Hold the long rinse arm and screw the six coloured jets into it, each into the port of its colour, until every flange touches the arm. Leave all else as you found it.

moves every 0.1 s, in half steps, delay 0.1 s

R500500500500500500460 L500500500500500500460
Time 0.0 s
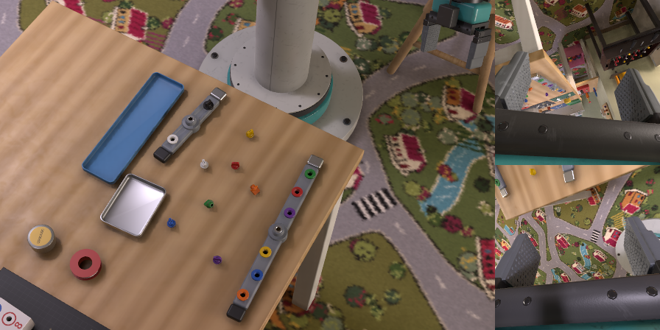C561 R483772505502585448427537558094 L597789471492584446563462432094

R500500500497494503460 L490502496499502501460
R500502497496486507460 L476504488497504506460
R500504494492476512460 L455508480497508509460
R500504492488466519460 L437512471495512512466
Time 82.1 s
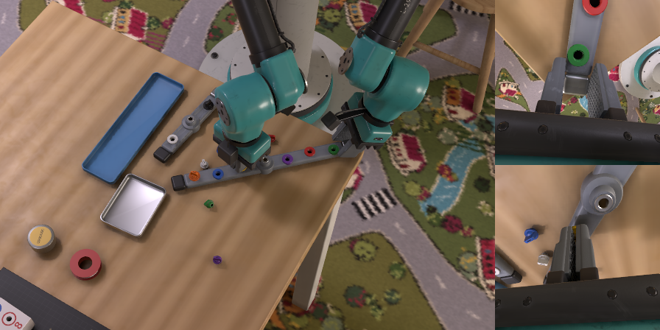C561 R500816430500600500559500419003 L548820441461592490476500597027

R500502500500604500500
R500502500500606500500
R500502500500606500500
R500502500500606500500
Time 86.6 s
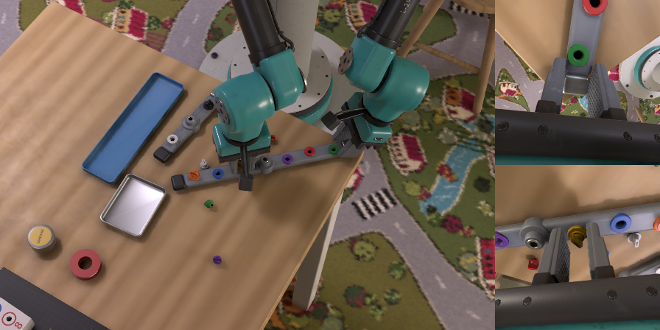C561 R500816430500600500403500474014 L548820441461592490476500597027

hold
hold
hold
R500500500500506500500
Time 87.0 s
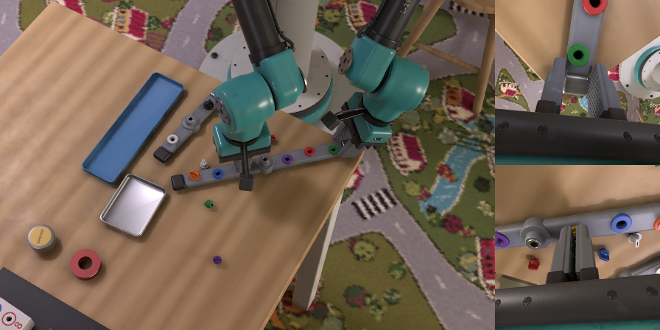C561 R500816430500600500403500474003 L548820441461592490476500597027

R500500500500540500500
R500500500500580500500
R500500500500600500500
R500500500500604500500
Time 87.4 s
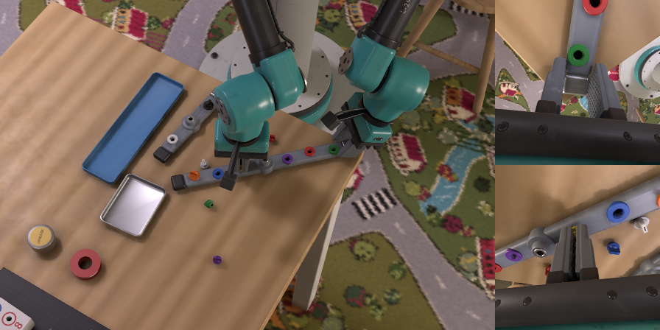C561 R500816430500600500403500524003 L548820441461592490476500597027

R500500500501606499500
R500500500501606499500
R500500500500604500500
R500500500500604500500
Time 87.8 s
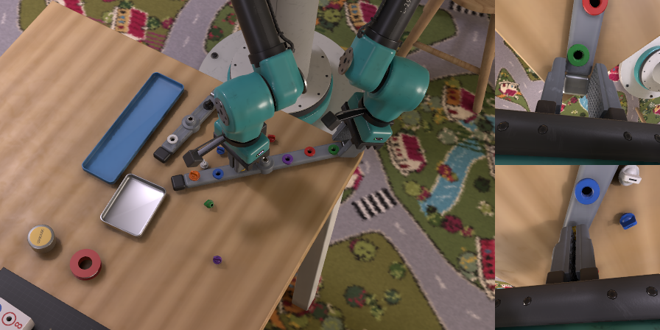C561 R500816430500600500450500586003 L548820441461592490476500597027

R500500500500604500500
R500500500500606500500
R500500500500606500500
R500500500500604500500
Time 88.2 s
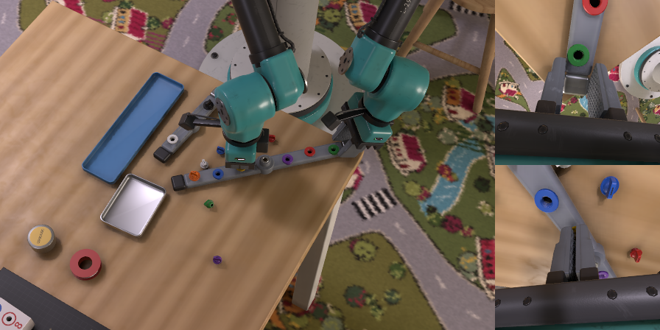C561 R500816430499600500526500596003 L548820441461592490476500597027

R500500500499604499500
R500500500499604499500
R500500500500606500500
R501500499500606500500
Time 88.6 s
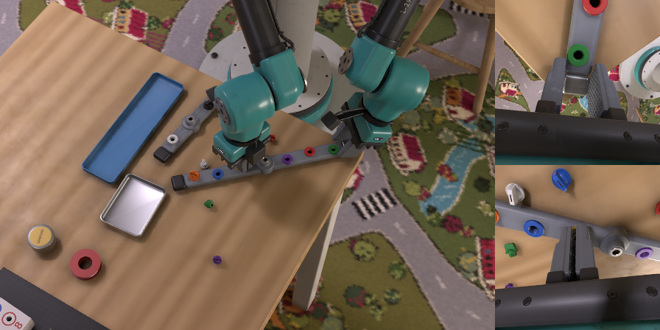C561 R500816430499600500587500549003 L548820441461592490476500597027

R500500500499606499500
R500500500499606499500
R499500499500606500500
R499500499500604500500
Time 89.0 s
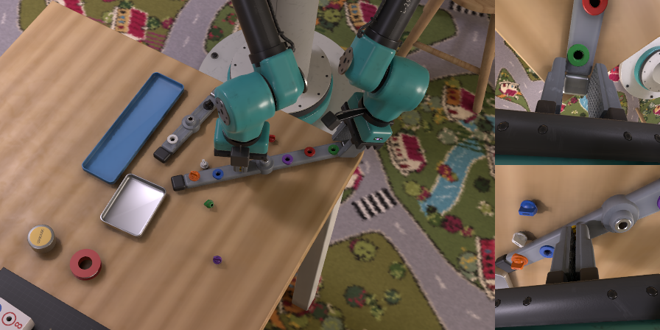C561 R500816430500600500596500471003 L548820441461592490476500597027

R500500500500604500500
R500500500500604500500
R500500500500606500500
R500500500499604499500
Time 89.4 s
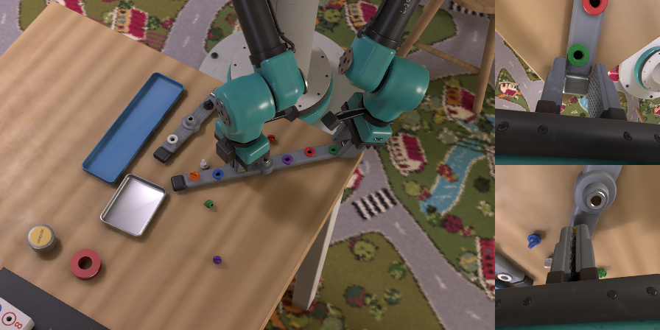C561 R500816430500600501547501412003 L548820441461592490476500597027

R499500499500604500500
R499500499500604500500
R500502500499606501500
R500500500499604501500
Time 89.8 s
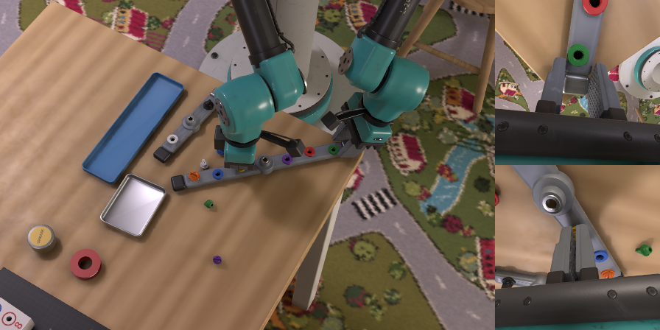C561 R500816430500600500470500405003 L548820441461592490476500597027

R500500500500606500500
R500500500500584500519
R499502501500540500500
R500500500500486500500
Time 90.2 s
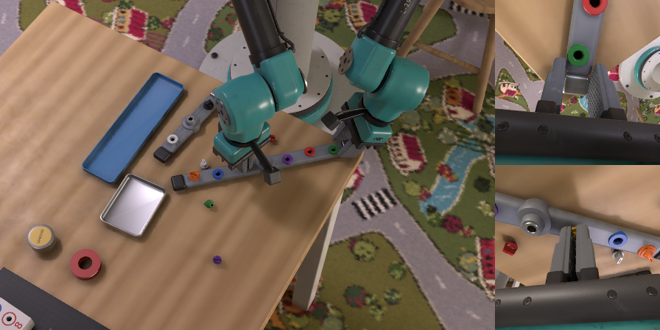C561 R500816430500600500423500436013 L548820441461592490476500597027

R500500500500436500500
R500500500500404500500
R500500500500396500500
R500500500500394500500
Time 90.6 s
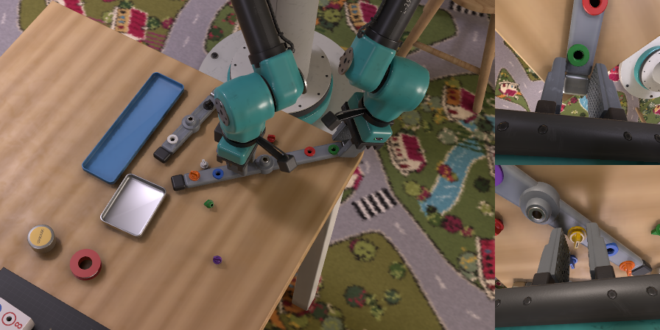C561 R500816430500600500474500403022 L548820441461592490476500597027

R500500500500396500500
R500500500500396500500
R500500500499394501500
R500500500499394501500
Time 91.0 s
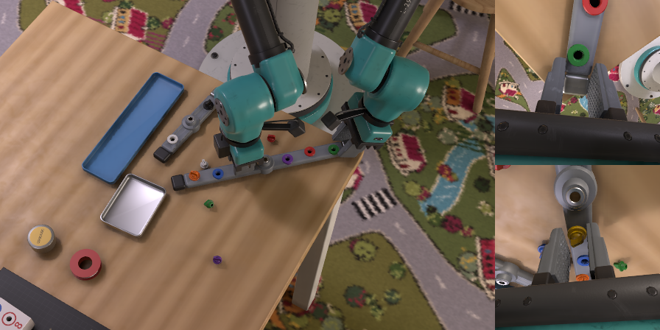C561 R500816430500600500551500414022 L548820441461592490476500597027

R500498500500396500500
R500498500500394500500
R500500500500394500500
R500500500501394501500
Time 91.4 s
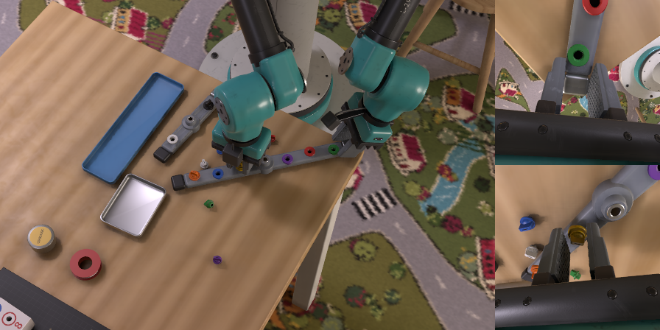C561 R500816430500600500597500476022 L548820441461592490476500597027

R500500500501394501500
R500500500500396500500
R500500500500394500500
R500500500500394500500
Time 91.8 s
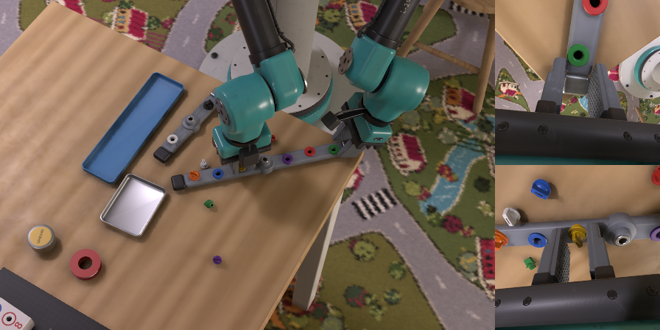C561 R500816430500600500585500553022 L548820441461592490476500597027

R500500500500396500500
R500500500500394500500
R500500500499396501500
R500500500499394501500
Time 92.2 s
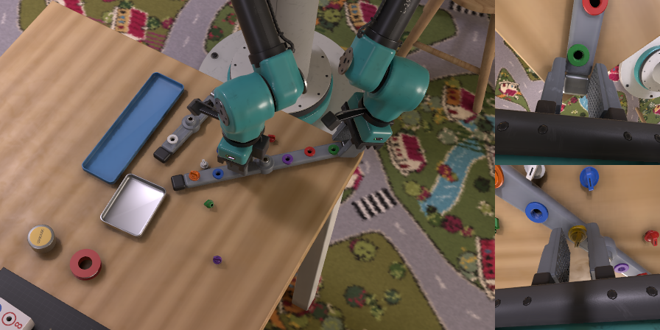C561 R500816430500600500522500598022 L548820441461592490476500597027

R500500500500396500500
R500500500500396500500
R500500500500394500500
R500498500500394500500
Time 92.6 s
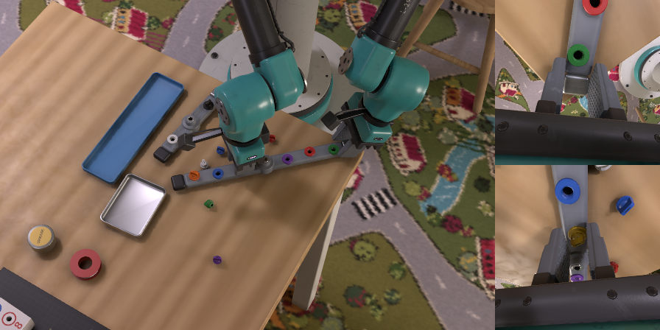C561 R500816430500600500438500578022 L548820441461592490476500597027

R500500500500396500500
R500500500500394500500
R500500500500394500500
R500500500499394501500
